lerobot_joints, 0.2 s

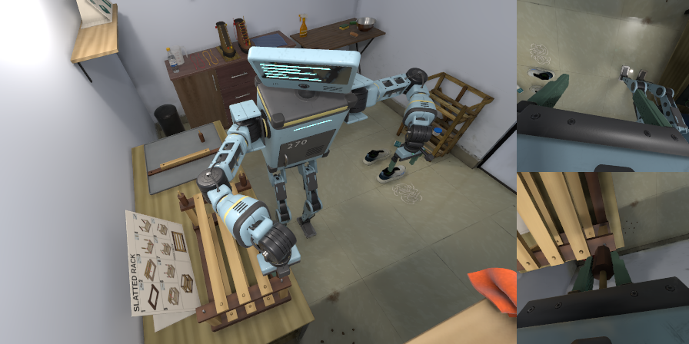R joints 113 38 -83 67 91 -102 -153, 587 -316 322, 1 0 -100, -3 100 0, 29. L joints 116 101 -116 135 -103 80 -145, 261 435 135, 0 0 -100, 0 -100 0, 110. Torso joints 482. Base. Camera 810 -379 1084, -63 12 -77, 29 95 -9
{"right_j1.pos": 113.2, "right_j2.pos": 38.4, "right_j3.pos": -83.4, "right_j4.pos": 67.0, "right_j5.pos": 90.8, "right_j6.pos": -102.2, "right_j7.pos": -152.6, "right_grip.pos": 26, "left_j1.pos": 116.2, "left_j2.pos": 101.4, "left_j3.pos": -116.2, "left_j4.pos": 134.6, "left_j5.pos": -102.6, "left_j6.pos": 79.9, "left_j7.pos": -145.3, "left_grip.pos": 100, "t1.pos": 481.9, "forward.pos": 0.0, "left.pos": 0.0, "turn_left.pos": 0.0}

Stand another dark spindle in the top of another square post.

{"right_j1.pos": 113.3, "right_j2.pos": 38.5, "right_j3.pos": -83.4, "right_j4.pos": 67.2, "right_j5.pos": 90.8, "right_j6.pos": -102.3, "right_j7.pos": -152.5, "right_grip.pos": 0, "left_j1.pos": 116.2, "left_j2.pos": 101.5, "left_j3.pos": -116.2, "left_j4.pos": 134.6, "left_j5.pos": -102.7, "left_j6.pos": 80.0, "left_j7.pos": -145.4, "left_grip.pos": 100, "t1.pos": 481.9, "forward.pos": 0.3, "left.pos": 0.0, "turn_left.pos": 0.0}
